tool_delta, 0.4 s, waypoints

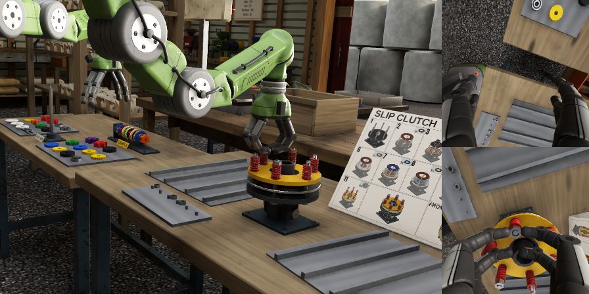R 131 273 1166, 0 100 0, 91 0 41, 14, tips 18 -15 131, 18 16 131, -18 12 130, -18 -12 130. L -358 215 1568, 0 100 0, 56 0 83, 126, tips 19 74 147, 18 -74 147, -18 -74 146, -18 74 147. Base. Camera 1250, 1 22 98, 100 -6 0

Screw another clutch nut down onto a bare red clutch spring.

R501508500500500448504t500497500i500503500m500501500r500499500 L500500500t500499501i500501500m500500500r500501499 B500500500
